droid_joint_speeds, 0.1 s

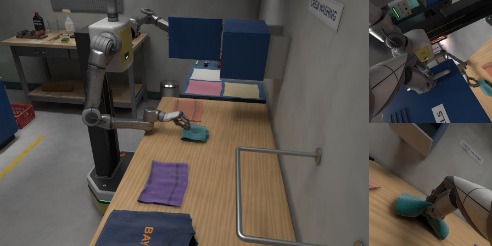R joints -12 24 -26 100 -80 -25 101, 537 -232 858, 71 0 -71, 71 -1 71, 4, tips 16 36 134, 26 55 136, 10 58 138, -11 52 132. L joints -10 93 -9 115 -14 77 -8, 381 294 1206, 40 -88 -25, 91 42 0, 0, tips 18 -46 133, 25 -53 135, 6 -49 133, -12 -51 131. Torso joints 825. Base. Camera 724 -1695 1749, -12 85 -51, 99 14 1

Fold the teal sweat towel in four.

[-0.14, 0.07, -0.03, -0.02, -0.41, -0.03, 0.45, 1.00, 0.000, 0.000, 0.000, 0.000, 0.000, 0.000, 0.000, 0.000, 0.000, 0.000, 0.000, 0.000, 0.01, 0.00, 0.00, 0.00, 0.00, 0.00, 0.00, 1.00, 0.000, 0.000, 0.000, 0.000, 0.000, 0.000, 0.000, 0.000, 0.000, 0.000, 0.000, 0.000, 0.000, 0.000, 0.000, 0.00]
